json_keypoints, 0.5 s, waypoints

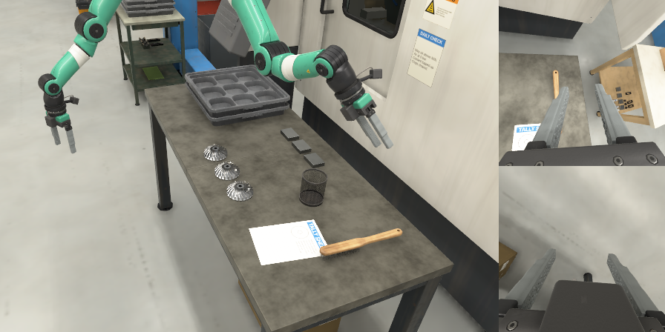R 352 -295 744, 0 0 -100, 0 -100 0, 80. L 130 768 1066, -16 63 -76, 52 71 47, 40. Base. Camera 1083 992 1627, -68 -44 -58, -57 82 4
{"right": {"points": [352.1, -295.2, 863.8, 352.0, -245.2, 743.8, 352.1, -345.2, 743.8]}, "left": {"points": [149.8, 692.8, 1156.9, 145.8, 789.6, 1080.1, 114.4, 747.2, 1051.6]}, "base": [0.0, 0.0, 0.000]}

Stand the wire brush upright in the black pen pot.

{"right": {"points": [348.8, -294.4, 739.2, 350.0, -244.7, 619.0, 350.0, -344.7, 619.3]}, "left": {"points": [149.9, 692.8, 1029.7, 145.9, 789.7, 952.8, 114.5, 747.2, 924.4]}, "base": [-0.2, 0.1, 0.000]}
